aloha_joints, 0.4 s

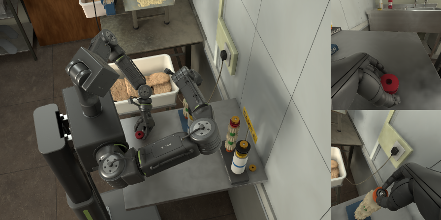R joints 104 8 -99 100 71 -55 75, 462 155 262, -11 18 -98, 86 51 0, 8, tips 13 25 104, 13 54 104, 6 37 62, -8 34 55, -18 33 50. L joints 54 69 -105 121 116 -36 -40, 216 147 14, -59 -22 -78, -35 94 0, 34, tips 13 -7 104, 13 -71 106, 6 -36 62, -8 -34 55, -18 -33 50. Torso joints 801. Base. Camera 91 -784 1476, 16 57 -81, 95 -32 -4
[0.935, 1.204, -1.829, 2.106, 2.022, -0.622, -0.700, 0.43, 0.013, -0.007, 0.104, 0.013, -0.071, 0.106, 0.006, -0.036, 0.062, -0.008, -0.034, 0.055, -0.018, -0.033, 0.050, 1.818, 0.146, -1.728, 1.743, 1.243, -0.962, 1.315, 0.10, 0.013, 0.025, 0.104, 0.013, 0.054, 0.104, 0.006, 0.037, 0.062, -0.008, 0.034, 0.055, -0.018, 0.033, 0.050, 0.801, 0.000, 0.000, 0.000]

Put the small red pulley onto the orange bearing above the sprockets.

[0.935, 1.204, -1.829, 2.105, 2.023, -0.623, -0.701, 0.43, 0.013, -0.007, 0.104, 0.013, -0.072, 0.106, 0.006, -0.036, 0.062, -0.008, -0.034, 0.055, -0.018, -0.033, 0.050, 1.811, 0.144, -1.735, 1.744, 1.228, -0.958, 1.322, 0.00, 0.013, 0.032, 0.102, 0.013, 0.047, 0.103, 0.005, 0.037, 0.059, -0.008, 0.034, 0.053, -0.018, 0.033, 0.049, 0.801, 0.000, 0.000, 0.000]
